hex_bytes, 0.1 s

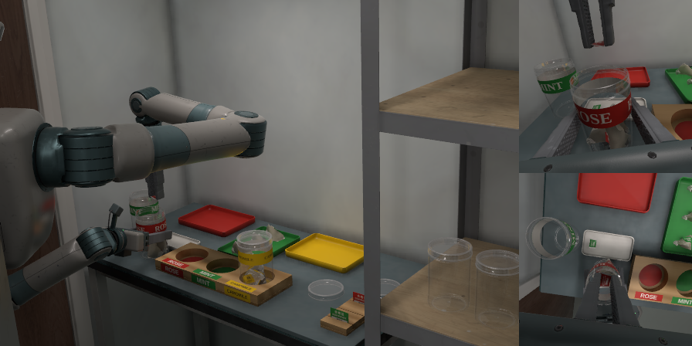R -324 688 1937, 0 100 1, 76 0 -65, 18. L -338 800 1924, 44 27 86, 89 0 -46, 79. Base. Camera 871, -2 32 95, 100 6 0

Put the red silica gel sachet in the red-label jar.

7C58008A9800800800DFC8008008008008008007E1800800800
